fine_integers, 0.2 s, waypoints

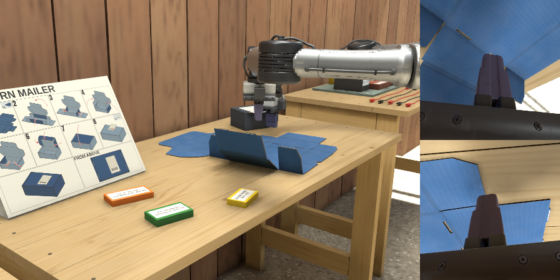R 653 -173 49, 0 1 -100, -3 -100 -1, 0. L 573 104 140, 0 0 -100, -87 -49 0, 0. Camera -56 1379 451, 51 -82 -26, -85 -53 0
65346,-17274,4888,-31361,468,-35,0,57293,10449,14012,-27099,15836,-34,0

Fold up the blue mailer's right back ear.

65788,-18295,3588,-31385,462,-62,0,57735,9786,12812,-25052,18913,-40,22
